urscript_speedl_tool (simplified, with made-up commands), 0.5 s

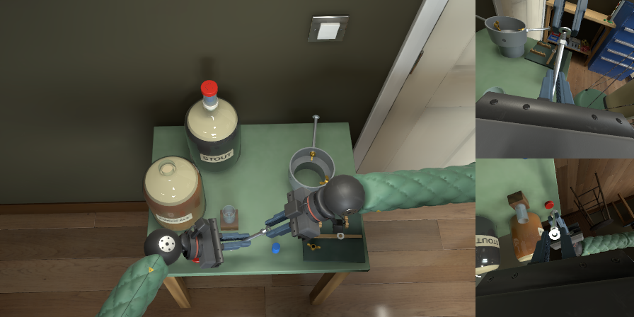R 80 1092 355, -71 69 -13, 4 -14 -99, 19. L 16 1153 343, 92 34 18, 19 0 -98, 8. Base. Camera 1297, 0 90 44, 100 0 0

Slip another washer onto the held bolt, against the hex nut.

right: speedl(in_tool([-0.001, 0.001, 0.024, 0.00, 0.00, 0.00]), a=5)
right: rq_move(254)
left: speedl(in_tool([0.000, 0.000, 0.000, 0.00, 0.00, 0.00]), a=5)
left: rq_move(255)
set_base([0.000, 0.000, 0.000])
